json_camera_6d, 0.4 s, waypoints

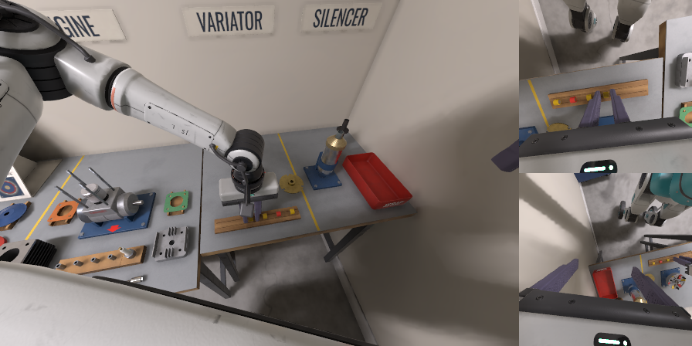R 400 -7 221, 0 65 76, -98 -15 13, 128. L -25 129 508, 0 65 76, -98 13 -11, 23. Base. Head 11 49. Camera 1336, 0 -65 -76
{"right": {"position": [0.400, -0.007, 0.221], "rotation": [-0.198, 0.743, -0.639, -0.980, -0.151, 0.129], "gripper": 0.128}, "left": {"position": [-0.025, 0.129, 0.508], "rotation": [0.173, 0.748, -0.640, -0.985, 0.130, -0.114], "gripper": 0.023}, "base": [0.000, 0.000, 0.000], "head": [0.199, 0.861]}

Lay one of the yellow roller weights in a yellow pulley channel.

{"right": {"position": [0.400, -0.007, 0.221], "rotation": [-0.198, 0.743, -0.639, -0.980, -0.151, 0.128], "gripper": 0.128}, "left": {"position": [-0.024, 0.135, 0.516], "rotation": [0.173, 0.749, -0.640, -0.985, 0.129, -0.115], "gripper": 0.023}, "base": [0.000, 0.000, 0.000], "head": [0.197, 0.860]}
